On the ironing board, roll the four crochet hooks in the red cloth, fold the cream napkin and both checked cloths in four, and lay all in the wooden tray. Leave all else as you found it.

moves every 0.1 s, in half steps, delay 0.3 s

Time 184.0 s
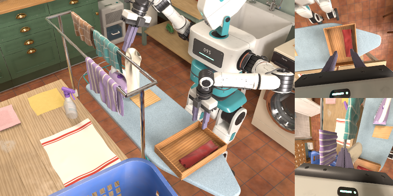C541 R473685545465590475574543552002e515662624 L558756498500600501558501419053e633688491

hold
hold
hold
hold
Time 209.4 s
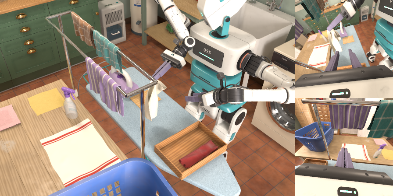C541 R504727545430542442441513580002e517656636 L548733519445557562580514558040e658703490

R499500508495520482500e504498496
R499500508495520482500
R502500506495520482500
R502502506497520482500
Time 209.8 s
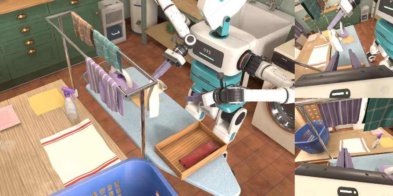C541 R504728547429551451457523587002e516657635 L548733519445557562580514558040e658703490

R501502508497520482500
R499502508495520482500
R500502506495520482500
R502502506495520482500
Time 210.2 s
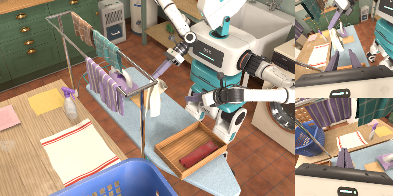C541 R504728548430560461475531592002e516657634 L548733519445557562580514558040e658703490

R502502506495520482500
R502500506495520482500
R502502506495518482500
R502502506495518482500
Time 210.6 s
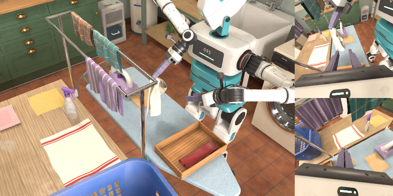C541 R504729550434569469494536593002e515658633 L548733519445557562580514558040e658703490

R500502506495520482500
R502502506495520482500
R502502506495520482500
R502502506497520482500
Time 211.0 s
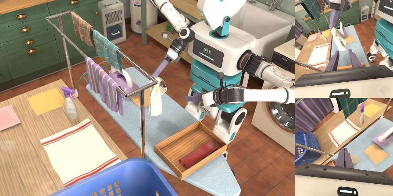C541 R504729551441577476513539591002e513659633 L548733519445557562580514558040e658703490

R502502506497520480500
R502500504495520480500e494502504
R504500504495520482500
R504502506495520482500
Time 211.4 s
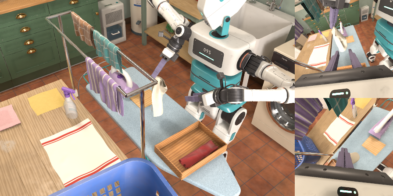C541 R505729553449584482533538586002e511661633 L548733519445557562580514558040e658703490

R502502506495518482500
R502502504495518482500
R502500504495520482500
R504500504497520482500
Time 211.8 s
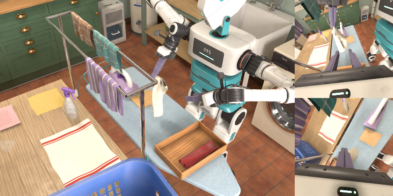C541 R505730554460591486551535578002e509662634 L548733519445557562580514558040e658703490

R504500504497520482500
R502502504495520482500
R502502504495518482500
R502500504497514486500
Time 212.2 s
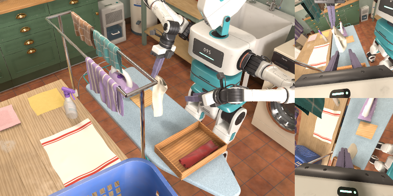C541 R506730555471595489567529569002e507664635 L548733519445557562580514558040e658703490

R502500502499510490500
R500500500498506494500
hold
hold
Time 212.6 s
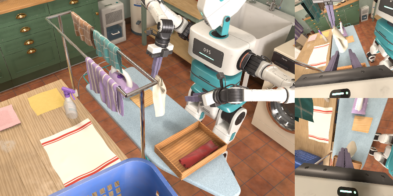C541 R506730556482598489578521559002e504666637 L548733519445557562580514558040e658703490

hold
hold
hold
R500500500500502500500
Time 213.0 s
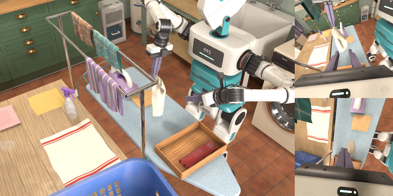C541 R506730556483598489579520557002e503666637 L548733519445557562580514558040e658703490

hold
hold
hold
hold
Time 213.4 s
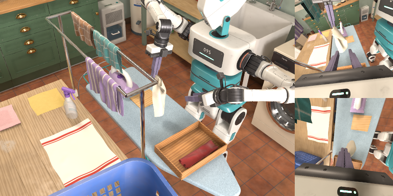C541 R506730555483598489580520557002e503666637 L548733519445557562580514558040e658703490

hold
hold
hold
hold
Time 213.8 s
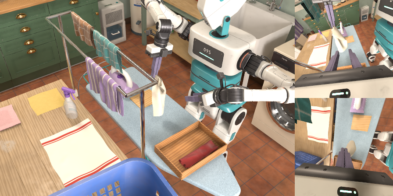C541 R506730555483598489580520557002e503666637 L548733519445557562580514558040e658703490

hold
hold
hold
hold
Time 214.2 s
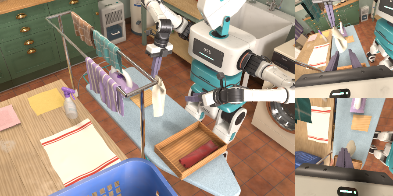C541 R506730555483598489580520557002e503666637 L548733519445557562580514558040e658703490

hold
hold
hold
hold
hold
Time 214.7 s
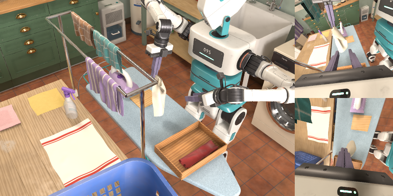C541 R506730555483598489580520557002e503666637 L548733519445557562580514558040e658703490

hold
L496500504500500500503
L491500507500500498510
L485502515
L478502521502500498520
L472502526e472482498
L468502528502500496510
L466502530502500496500
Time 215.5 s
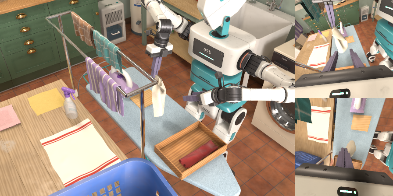C541 R506730555483598489580520557002e503666637 L546733520446557562580514558050e656702490

L468502530502500498507
L472502526502500498500
L474502522502500498503
L481500515
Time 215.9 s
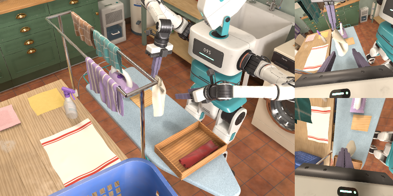C541 R506730556483598489580520557002e503666637 L539733527448557563581510558070e649698489

L489500509
L496500504500500500500
L500500502
hold
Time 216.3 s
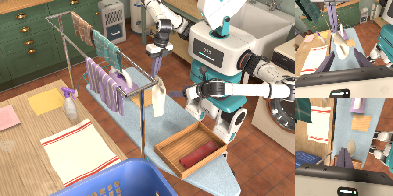C541 R506730555483598489580520557002e503666637 L533734532448557564581509558080e643696489

hold
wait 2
L496498500500502500500
L488494497500504498496
L478488496502506498500
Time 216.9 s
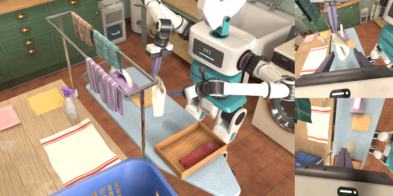C541 R506730555483598489580520557002e503666637 L533734532448557564581508558080e643696489

L470486498502508498493
L466486498502510496500
L464486499502510496495
L466490504502510496500
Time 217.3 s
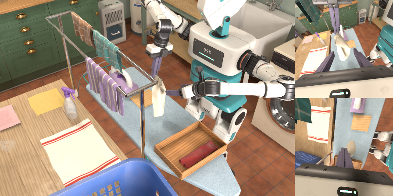C541 R506730555483598489580520557002e503666637 L529732532451557566583507555074e639695489

L470494506502512496496
L473496510502512496500
L475498514502510496500
L481502517502508498500
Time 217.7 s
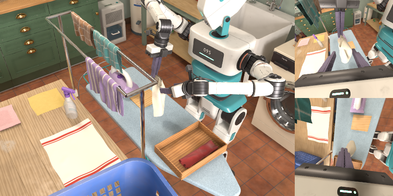C541 R506730555483598489580520557002e503666637 L523729532458557570587504549068e626694490

L485502519500506498497
L484508523
L486516525
L490520523
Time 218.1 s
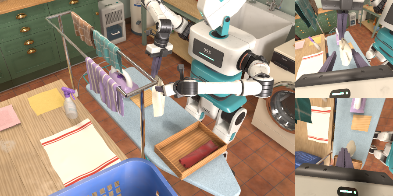C541 R506730555483598489580520557002e503666637 L517729535467557575591500541061e615694492

L492520522
L495516516
L497510510
L500506506
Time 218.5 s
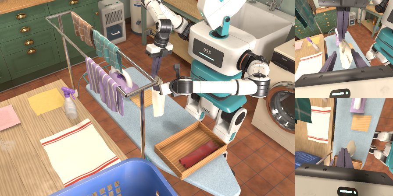C541 R506730555483598489580520557002e503666637 L514732540467558575592500540061e612695493

hold
hold
hold
L500502502500500500493
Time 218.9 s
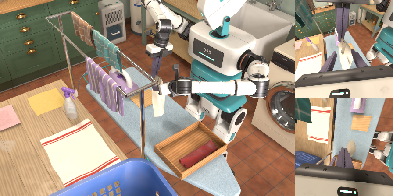C541 R506730555483598489580520557002e503666637 L514734543467558575592500540061e611695493

L498504504
hold
L500500502500500500493
hold
L500500500500500500493
hold
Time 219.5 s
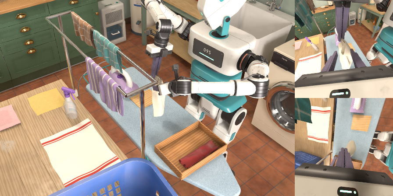C541 R506730555483598489580520557002e503666637 L513735543467558575592500540054e611696493

L500500500500502500493
hold
L500500500500500500493
hold
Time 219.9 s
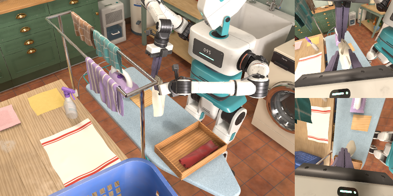C541 R506730555483598489580520557002e503666637 L513735543467558575592500540040e611696493

L500500500500500500493
hold
L500500500500500500493
hold
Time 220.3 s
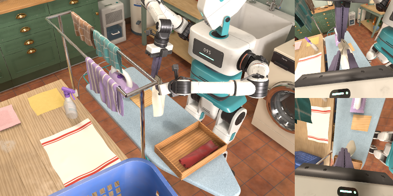C541 R506730555483598489580520557002e503666637 L513735543468558575592500540026e610696493

L500500500500500500496
hold
L500500500500500500497
hold
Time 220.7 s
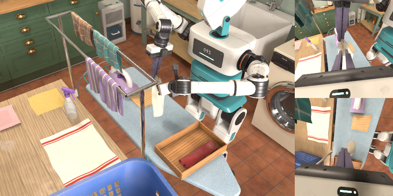C541 R506730555483598489580520557002e503666637 L513735543468558575592500540012e610696493

hold
hold
L500500500500500500497
hold
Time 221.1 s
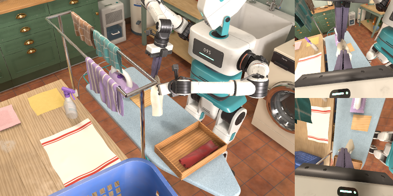C541 R506730555483598489580520557002e503666637 L514735543468558575592500539002e610696493

hold
L500500500500500500504
hold
hold
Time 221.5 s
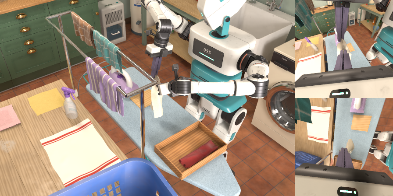C541 R506730555483598489580520557002e503666637 L514735543468558575592500539002e610696493

hold
L500500498498498500500
L502498496496496500500
L504496494490496499500
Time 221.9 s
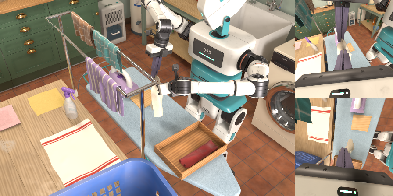C541 R506730555483598489580520557002e503666637 L514735543468558575592500539002e610696493

L507496492486494499500
L509496491482492497500
L509496491480492497500e515458513
L509496491480492497500
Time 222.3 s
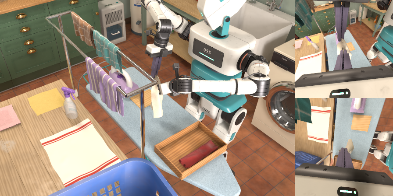C541 R506730555483598489580520557002e503666637 L514735543466559573591501541002e612694493

L509496491478492496500
L509498491478492496500
L507498490478492496500
L507498490478492496500
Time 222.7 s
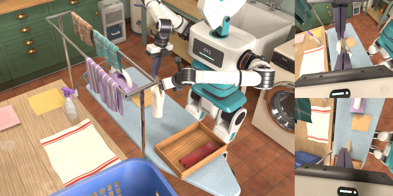C541 R506730555483598489580520557002e503666637 L516734541464571561588506546002e615686495

L507498492480490495500
L507496492480490495500
L507498490478490494500
L507498492478490494500
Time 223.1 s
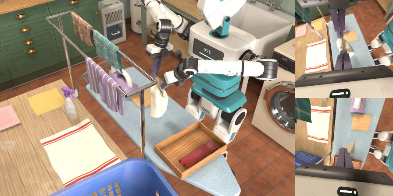C541 R506730555483598488580520557002e503666637 L517733539462580546586512550002e617678499

L507498492480490495500
L507498492482492495500
L506500494484494493500
L504502494488494495500
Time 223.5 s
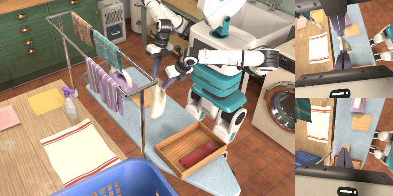C541 R507730555483598488580520557002e503666637 L518732538462587530582517555002e618670505

L502502494492496497500
hold
hold
L502502496498500498500
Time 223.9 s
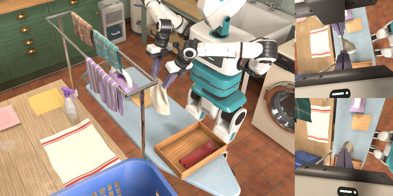C541 R507730555484598488580520557002e503666637 L519731537463591519580520557002e617664511

hold
hold
hold
hold
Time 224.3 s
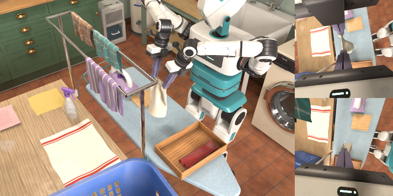C541 R507730555484598488580520557002e503666637 L519731537464591517579521557002e617664511

hold
hold
hold
hold
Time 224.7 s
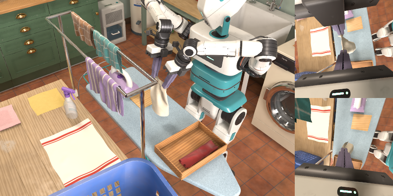C541 R507730555484598488580520557002e503666637 L519731537464592517579521557002e617664511

hold
hold
hold
hold
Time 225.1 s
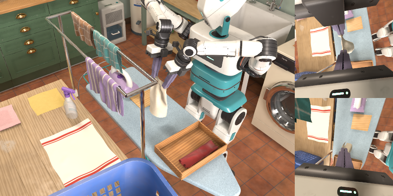C541 R507730555484598488580520557002e503666637 L519731537464592517579521557002e617664511

hold
hold
hold
hold
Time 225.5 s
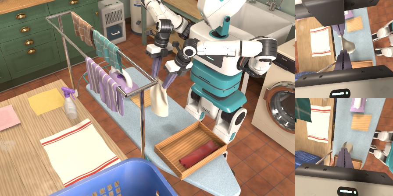C541 R507730555484598488580520557002e503666637 L519731537464592517579521557002e617664511

hold
hold
hold
hold
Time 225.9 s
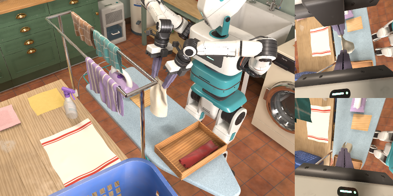C541 R507730555484598488580520557002e503666637 L519731537464592517579521557002e617664511

hold
hold
hold
hold
